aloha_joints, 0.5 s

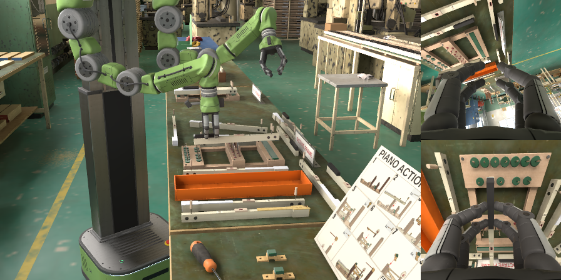R joints -36 16 47 48 129 138 15, 498 116 117, 2 4 -100, -86 50 0, 4, tips 18 -10 146, 18 10 146, -18 10 146, -18 -11 146. L joints 52 -2 78 58 144 165 -63, 467 463 310, 52 -24 -82, 70 67 24, 21, tips 18 19 147, 18 -18 147, -18 -18 147, -18 18 147. Torso joints 720. Base. Camera 1706 -781 634, -76 56 -34, 59 80 0
[0.906, -0.027, 1.357, 1.006, 2.512, 2.883, -1.108, 0.17, 0.018, 0.019, 0.147, 0.018, -0.018, 0.147, -0.018, -0.018, 0.147, -0.018, 0.018, 0.147, -0.635, 0.272, 0.813, 0.838, 2.249, 2.404, 0.255, 0.03, 0.018, -0.010, 0.146, 0.018, 0.010, 0.146, -0.018, 0.010, 0.146, -0.018, -0.011, 0.146, 0.720, 0.000, 0.000, 0.000]

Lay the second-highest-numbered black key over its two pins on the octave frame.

[0.906, -0.027, 1.358, 1.006, 2.511, 2.883, -1.108, 0.17, 0.018, 0.018, 0.146, 0.018, -0.018, 0.146, -0.018, -0.018, 0.146, -0.018, 0.019, 0.146, -0.633, 0.269, 0.790, 0.853, 2.276, 2.373, 0.268, 0.00, 0.018, 0.017, 0.130, 0.018, -0.028, 0.121, -0.018, -0.028, 0.120, -0.018, 0.027, 0.121, 0.720, 0.000, 0.000, 0.000]
